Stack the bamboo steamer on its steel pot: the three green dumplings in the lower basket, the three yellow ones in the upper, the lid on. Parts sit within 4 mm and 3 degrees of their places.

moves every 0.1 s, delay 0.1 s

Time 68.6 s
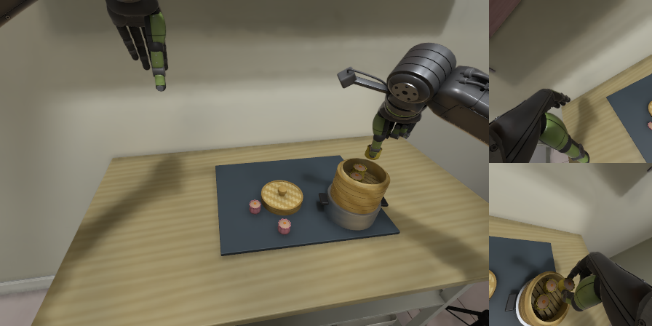C537 R572572359500600501553499585011t515530624i515565625m506545563r490542556l478542551e613549291 L460530357499600500526500404096t515512623i521394624m504394625r487393622l472396602e419514281

R502511490
R500507496499500500500
hold
R499499499
hold
R499500499
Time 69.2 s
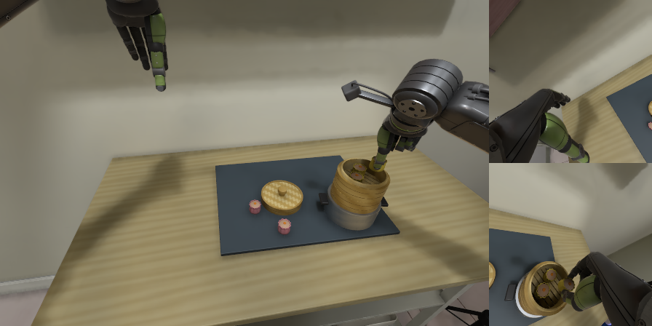C537 R573576355500600500554500584011t515530624i515565625m506545563r489542556l478542551e616550287 L460530357499600500526500404096t515512623i521394624m504394625r487393622l472396602e419514281

R499508498
R499517497
R499521498
R499519499
R499515499
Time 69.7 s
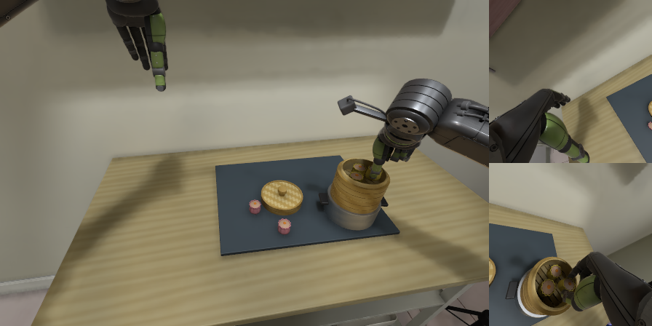C537 R573584355500600500554500584011t515530624i515565625m506545563r489542556l478542551e617552285 L459530357499600500527500404096t515512623i521394624m504394625r487393622l472396602e419514281

R499510498t500508498i501491498
R499505498t500503499i501497499
R500502499t500499500i500501500
Rt500497500i500503500
Rt500495500i500505500
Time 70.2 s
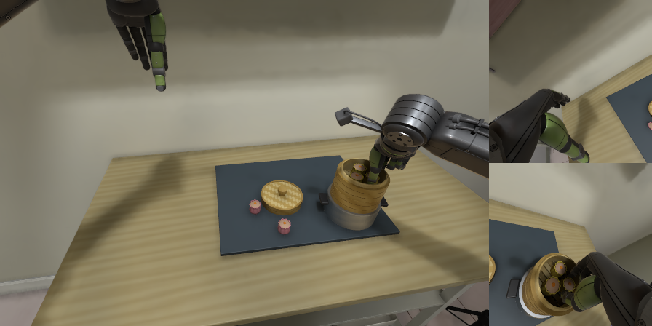C537 R573588355500600500554500584014t515527624i515567625m506545563r489542556l478542551e617553284 L459530357499600500527500404096t515512623i521394624m504394625r487393622l472396602e419514281

Rt500492500i500508500m500499505r500500503l501498504
Ri500506500m500498507r500499504l500499503
R499498498i500503500m500498508r501498507l501498506
R499493498m500500506r500500504
R498485499m500501505r500500504l500500503e498494501
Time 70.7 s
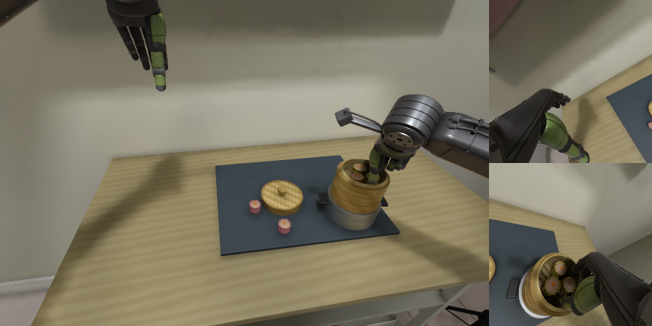C537 R573587355500600500554500584024t515520624i515574625m506543571r490541562l478539557e617553284 L460530357499600500526500404096t515512623i521394624m504394625r487393622l472396602e419514281

R494476501500499500500t500503500i500498500r500499504l500500503
R487470503500498500500t501508499i501493499m500501500r500499502l501500501
R475475506500495500500t500502500i500498500m500500501r500499502l501499502
R461486510500491500500t500506499i500494499m500500499r500500499l501500500
R452499513500488500500t499497501i499502501m500500501r500500501l500500501
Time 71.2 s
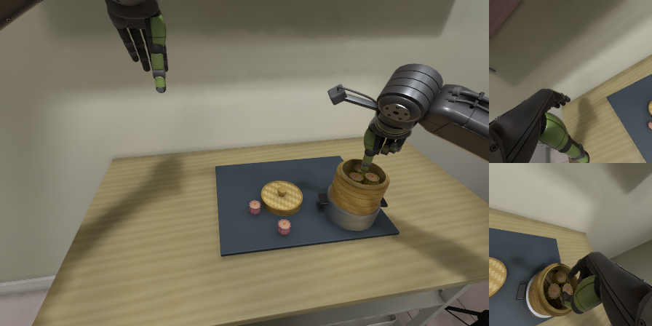C537 R565577357500600500549500587018t516524624i516570625m506544574r490540565l479539559e613550290 L459531357499600500527500404096t515512623i521394624m504394625r487393622l472396602e419514281

R450509514500487500500
R450515513500486500500
R452518512501486500500t500498500i500501500e476502522
R454523512501486500500
R457527512501486501500
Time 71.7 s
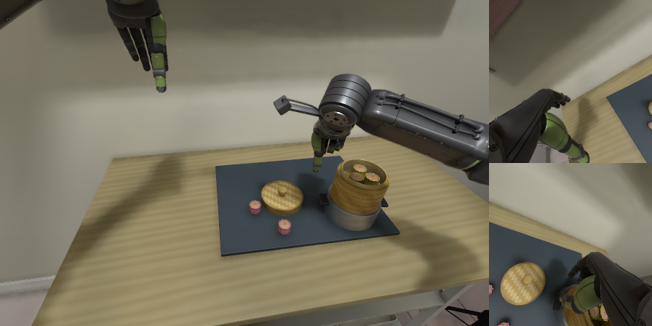C537 R539584365501600500526500597021t515522624i515572626m506544574r490540566l478539560e600551305 L460531357499600500527500404096t515512623i521394624m504394625r487393622l472396602e419514281

R463531509500488501500
R474533506500491500500
R484530503501494500500
R493522501
R498512499
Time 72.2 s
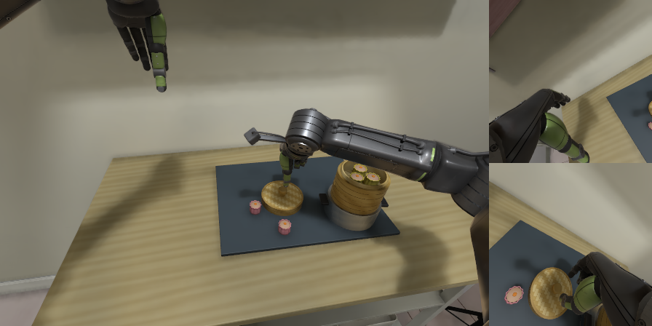C537 R524601370500600500508500600022t515521624i515572626m506544574r490540566l478539560e592557311 L460531357499600500527500404096t515512623i521394624m504394625r487393622l472396602e420514281

hold
hold
hold
R499506499
R499513499500500501500
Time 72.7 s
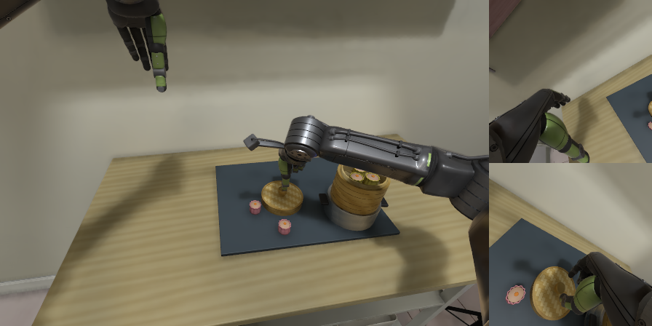C537 R524604370500600500509500600022t515521624i515572626m506544574r490540566l478539560e591559311 L460531357499600500526500404096t515512623i521394624m504394625r487393622l472396602e420514281

R500514498
R500512498500500500500t500505500i500494500
R499510498
R499508499t500505500i500494500
Rt500504500i500494500
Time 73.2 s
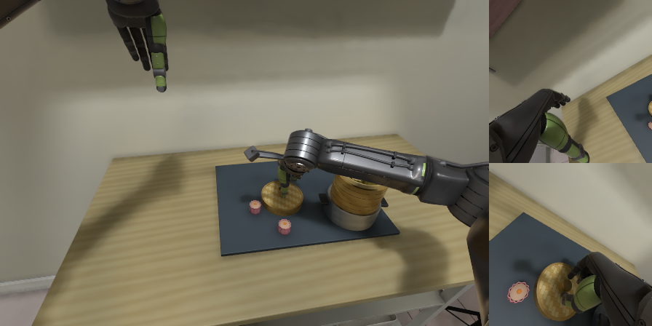C537 R524611370499600500508500600014t515526624i515567626m506544574r490540566l478539560e592562311 L460531357499600500527500404096t515512623i521394624m504394625r487393622l472396602e420514281

Rt500504500i500494500
Rt500504500i501493500
Rt500502500i500496499
Rt501508498i502490497m500500498r500500498l500500498
Rt501515496i502485495m500500497r500500497l501500497
R499498499t502517495i503485495
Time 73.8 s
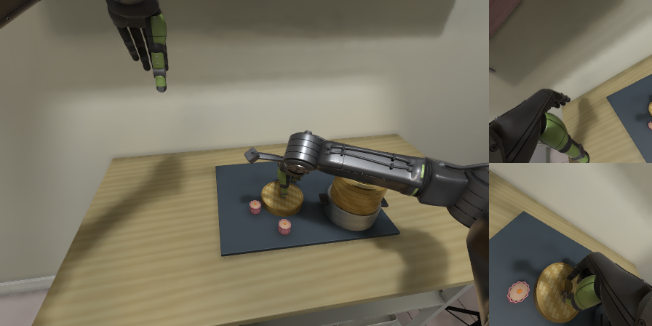C537 R524611370499600500508500600011t515527625i515563626m506544574r490540566l478539559e592563311 L460531357499600500527500404096t515512623i521394624m504394625r487393622l472396602e419514281

R499491499t502518495i503483494m500500497r500500497l501501497e500493501
R500481499m500500497r500500497
R501469499m500500497l500500498
R501458498m500500497r500500497l500500498
R503452498
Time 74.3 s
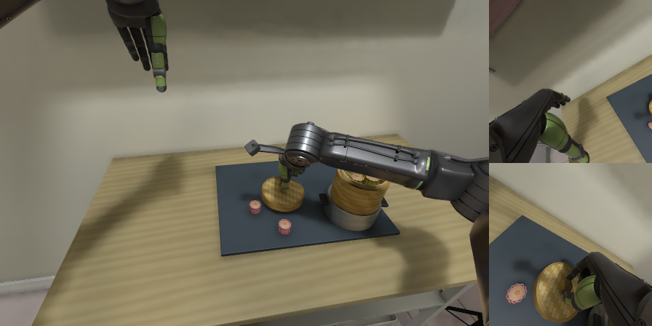C537 R524602370499600500508500600009t515529624i516562626m507544569r490540561l479540555e592557311 L460531357499600500527500404096t515512623i521394624m504394625r487393622l472396602e419514281

R507449497m500500497r500501497l500501498
R513450496
R518452495m500500497r500501498l500501498e509480493
R526457493
R532465490
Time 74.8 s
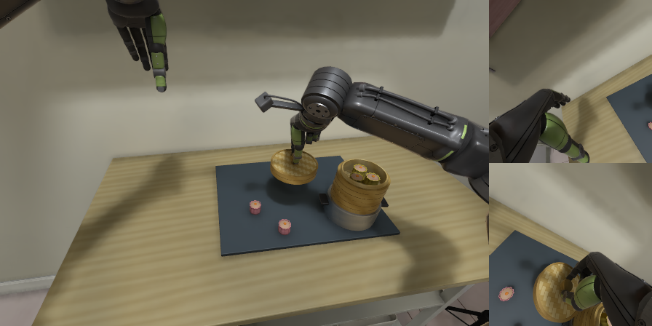C537 R530578368499600500508500600009t515529624i516562626m507544565r490541558l478541552e595549309 L460531357499600500527500404096t515512623i521394624m504394625r487393622l472396602e420514281

R540477488m500501498r500501499l500501499
R545488487
R547495487
R545499487r499501499
R541502488
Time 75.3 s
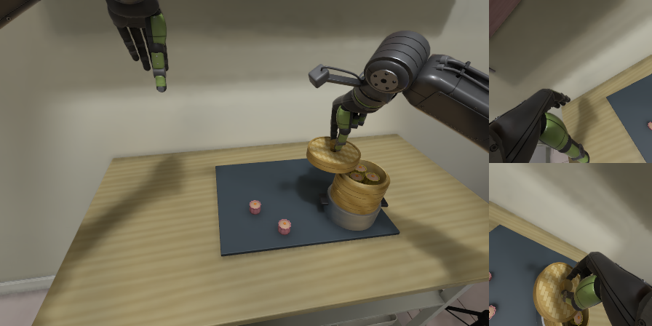C537 R555568362500600500508500600010t515529624i516562626m507545562r490542556l478542551e611548292 L460530357499600500526500404096t515512623i521394624m504394625r487393622l472396602e419514281

R533503490
R522505493
R513505495
R505503497
hold
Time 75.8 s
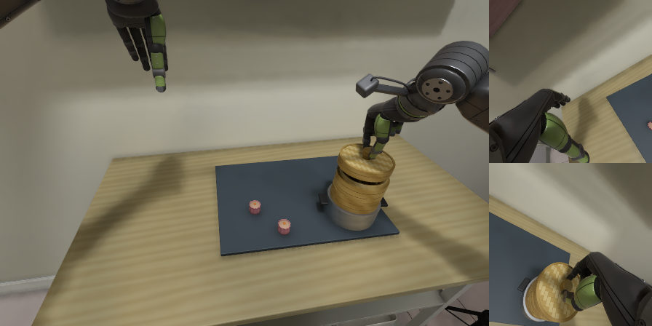C537 R568571358500600500508500600010t515529624i516562626m507545562r490542556l478542551e617550284 L459531357499600500526500404096t515512623i521394624m504394625r487393622l472396602e419514281

hold
hold
R500503500
R501507500t503517495r500501500
R501508500
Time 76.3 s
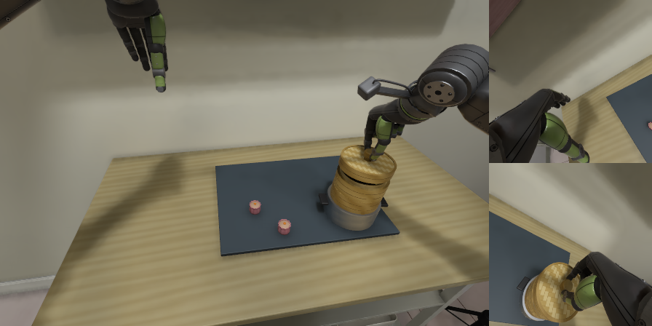C537 R569572358500600500508500600010t515529624i516562626m507545562r490542556l478542551e618551283 L459531357499600500527500404096t515512623i521394624m504394625r487393622l472396602e419514281

R500507499
R499506499
R499505499t501513496i501488496
R499503499t500504499i500496499
Rt500499500i500501500
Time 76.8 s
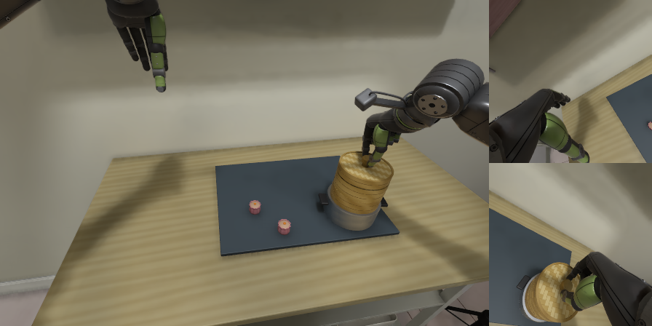C537 R569577359500600500508500600010t516529624i516562626m507545562r490543556l478542551e618551282 L459531357499600500526500404096t515512623i521394624m504394625r487393622l472396602e419514281

Rt500497500i500503500
Rt500495500i500505500
Rt500492500i500510500m500499505r500498503l501498503
Rt499495500i499508500m500498507r500499503l501497504
Rt499498500i499504500m500499508r500498506l500499504
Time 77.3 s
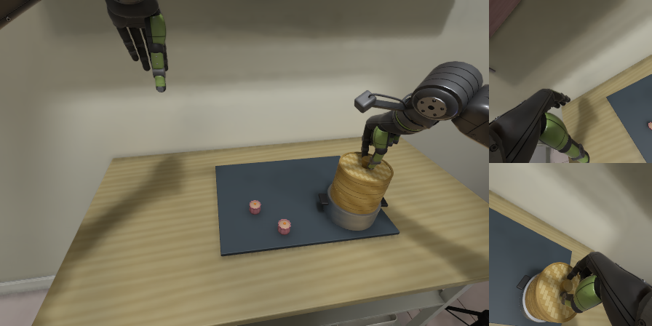C537 R569577359500600500508500600018t516523625i516568626m507545563r490543556l478542551e618551282 L459531357499600500527500404096t515512623i521394624m504394625r487393622l472396602e419514281

R499494498m500500506r500499504l500499502
R499486498m500500505l500500502
R500476497t500490500i500510500m500500502r500500502
R500465493t500481500i500519500m500500502r500500502l501500502
R501462484r500500502e499490500
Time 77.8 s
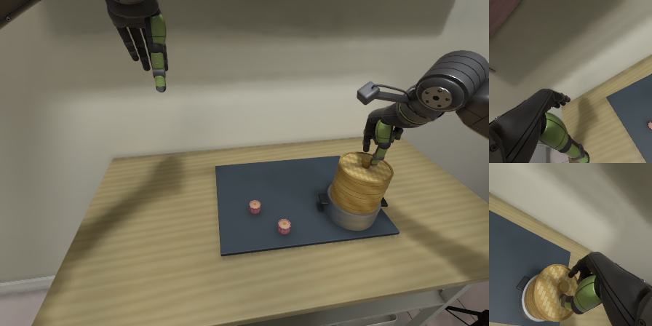C537 R569572358500600500508500600024t515519625i515574626m507543573r490541562l478540556e618550283 L459531357499600500527500404096t515512623i521394624m504394625r487393622l472396602e419514281

R502468471r500500502l500500502
R504477459i500503499r500500502l500500502
R506487452
R506492453
R504495458
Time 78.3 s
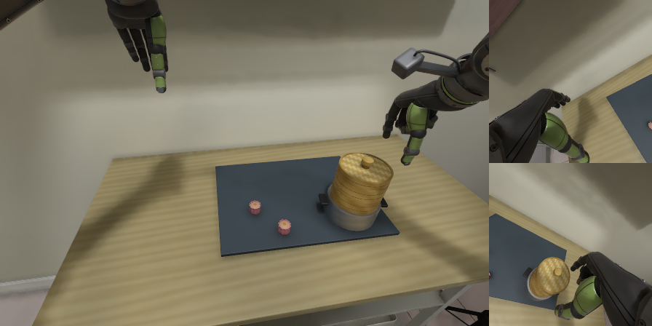C537 R571558342500600501508499600050t515502625i515591625m507543574r490541565l478540559e621549276 L459531357499600500527500404096t515512623i521394624m504394625r487393622l472396602e419514281

R502497467
R501497478
R501498486
hold
hold
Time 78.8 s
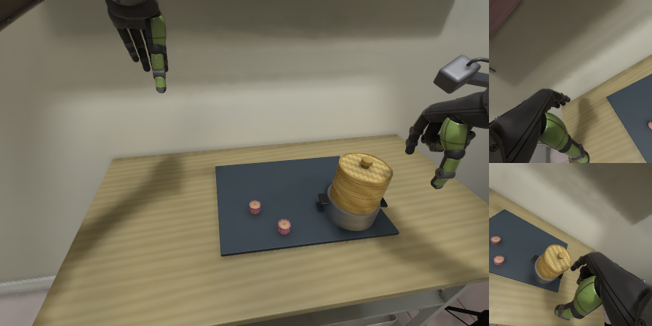C537 R573557327500600500509500600051t515502625i515591625m507543574r490541566l478540559e624550267 L459531357499600500527500404096t515512623i521394624m504394625r487393622l472396602e419514281

hold
hold
hold
hold
hold
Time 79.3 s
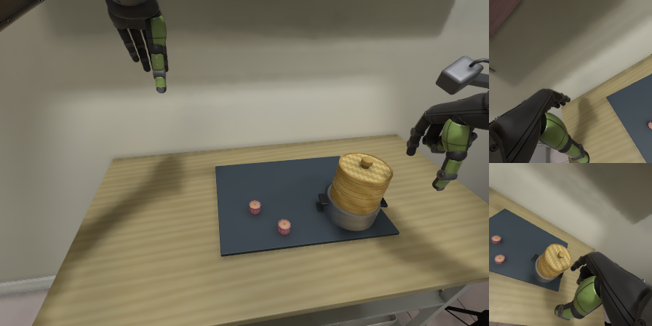C537 R573557327500600500508500600051t515502625i515591625m507543574r490541566l478540559e624550267 L459531357499600500526500404096t515512623i521394624m504394625r487393622l472396602e419514281

hold
hold
hold
hold
hold
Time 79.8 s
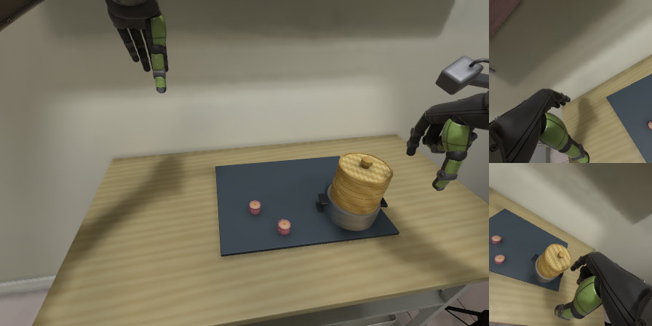C537 R573557327500600500508500600051t515502625i515591625m507543574r490541566l478540559e624550267 L459531357499600500527500404096t515512623i521394624m504394625r487393622l472396602e419514281

done
